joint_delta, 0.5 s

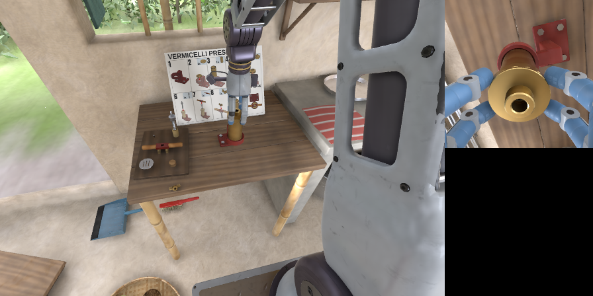R joints -2 22 109 0 48 14, 809 17 186, 1 0 -100, 98 -21 1, 47, tips 19 -31 147, 18 32 147, -18 32 147, -18 -31 147. Torso joints 356. Camera 309 173 568, 68 -15 -72, -21 -98 0

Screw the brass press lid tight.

R500500501501499937480t500521493i500469489m500470490r500530489
